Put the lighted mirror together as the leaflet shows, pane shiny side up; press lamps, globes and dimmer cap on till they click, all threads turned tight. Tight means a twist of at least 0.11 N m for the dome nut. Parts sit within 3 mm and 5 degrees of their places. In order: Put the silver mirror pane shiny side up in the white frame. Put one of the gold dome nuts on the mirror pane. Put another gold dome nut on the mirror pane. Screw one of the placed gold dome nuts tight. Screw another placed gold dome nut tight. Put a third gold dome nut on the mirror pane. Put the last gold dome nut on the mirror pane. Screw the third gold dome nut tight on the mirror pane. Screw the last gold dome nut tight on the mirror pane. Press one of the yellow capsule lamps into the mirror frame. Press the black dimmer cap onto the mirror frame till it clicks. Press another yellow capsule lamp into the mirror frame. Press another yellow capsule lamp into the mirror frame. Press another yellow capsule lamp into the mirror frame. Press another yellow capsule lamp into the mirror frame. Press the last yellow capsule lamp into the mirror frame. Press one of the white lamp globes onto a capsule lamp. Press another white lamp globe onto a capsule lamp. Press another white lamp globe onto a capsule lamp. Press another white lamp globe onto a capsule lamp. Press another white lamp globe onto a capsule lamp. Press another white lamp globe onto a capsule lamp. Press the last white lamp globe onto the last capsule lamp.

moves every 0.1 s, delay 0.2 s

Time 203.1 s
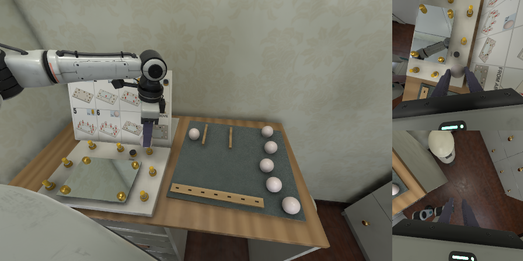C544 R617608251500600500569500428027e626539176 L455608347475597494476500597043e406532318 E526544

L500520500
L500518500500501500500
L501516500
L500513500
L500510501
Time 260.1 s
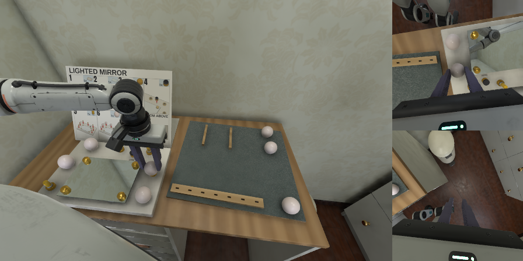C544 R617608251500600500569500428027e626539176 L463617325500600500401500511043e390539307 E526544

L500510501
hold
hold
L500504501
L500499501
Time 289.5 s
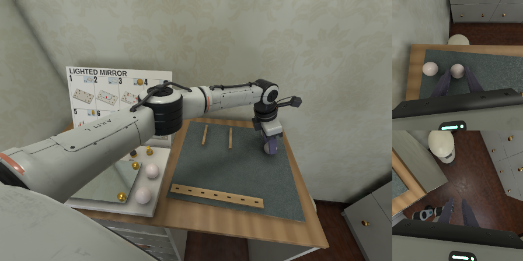C544 R617609251500600500569500428027e626539176 L572623352537593502506500400044e481550316 E526544

L493457499500500500500e486475510
L479465499
L464479498
L453490498
L448496497
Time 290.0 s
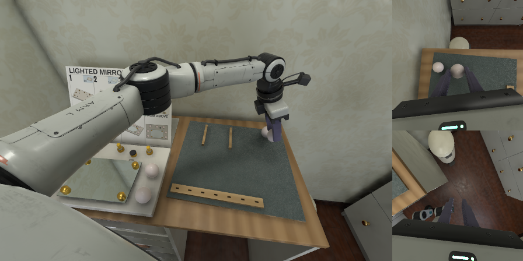C544 R617608251500600500569500428027e626539176 L566603352537593503506501400044e468539324 E526544

L446499497e442499508
L445500497e446497504
L445500497e446499499
L445500497e447500495
L446500497e448500491
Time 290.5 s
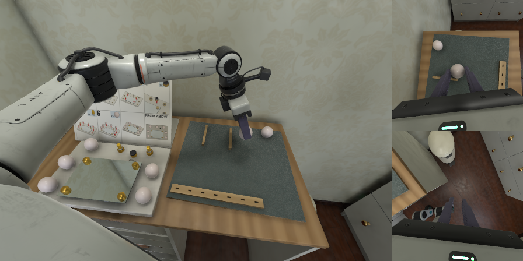C544 R617609251500600500569500428027e626539176 L537601351538593503506501400044e437538327 E526544

L446500497e451499488
L445500498
L445500498
L446500498
L446499498
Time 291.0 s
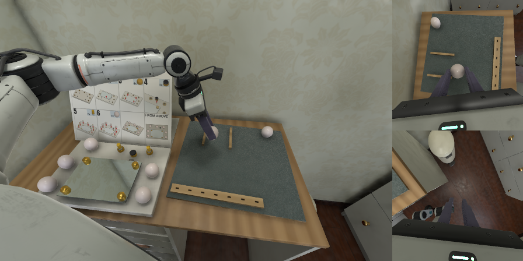C544 R617608251500600500569500428027e626539176 L507600349538593503506501400044e409538320 E526544

L445499497
L446499497
L446499497
L447500498
L451504498
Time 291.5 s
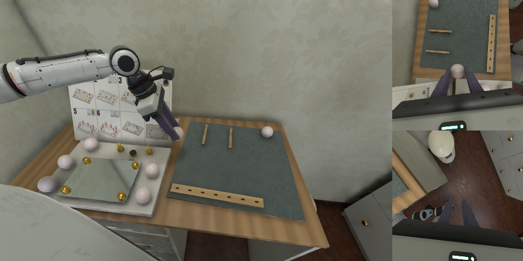C544 R617608251500600500569500428027e626539176 L477600348538593503506500400044e387538303 E526544

L458510498
L472518499
L487522500
L496515500
hold
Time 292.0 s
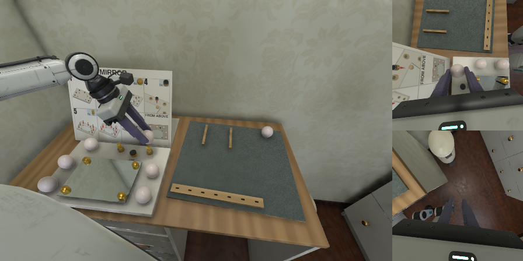C544 R617608251500600500569500428027e627539176 L455605347537593502506500400044e378538292 E526544

hold
hold
hold
L500506500
L500514499
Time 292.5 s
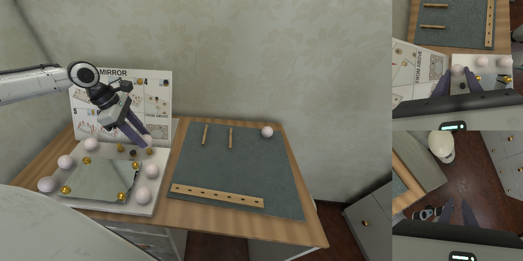C544 R617608251500600500569500428027e626539176 L455608347537593502506500400044e378538292 E526544

L500519499
L500519500
L500518500
L500516500
L500513500
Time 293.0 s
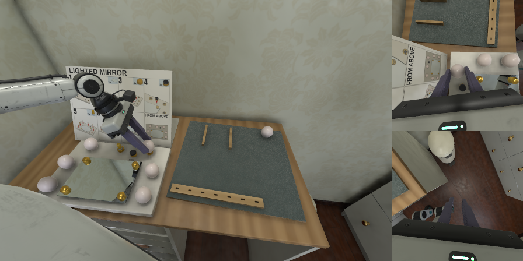C544 R617608251500600500569500428027e626539176 L455616347537593502506500400044e378539292 E526544

L500510500
L499511500
hold
hold
L499508500
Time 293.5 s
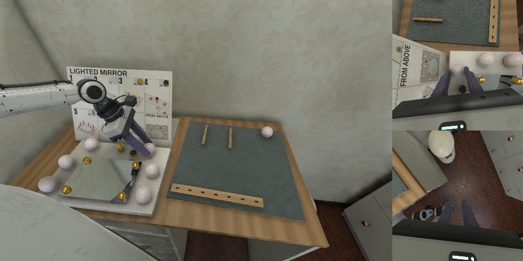C544 R617609251500600500569500428027e626539177 L455619347538592502506500400044e379540294 E526544

L499504500
L499501500
L500498500
L500497500
hold
hold
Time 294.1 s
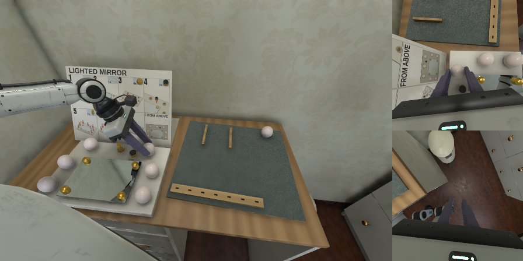C544 R617608251500600500569500428027e626539176 L455618347537593502506500400044e378540293 E526544

hold
L499491500
L499481500
L498472500
L496470501
